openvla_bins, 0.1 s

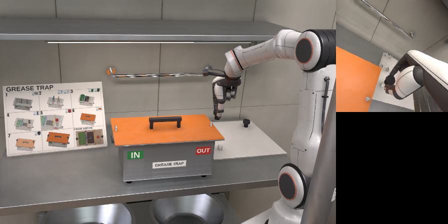R 211 -6 1464, -4 92 40, -6 -40 91, 18, tips 21 39 176, 21 93 178, 9 64 89, -14 61 79, -31 59 72. Base. Camera 761, 5 -92 -38

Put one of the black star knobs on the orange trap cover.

122 125 111 128 121 127 7 128 128 128 128 128 128 128 128 128 128 128 128 128 128 128 128 128 128
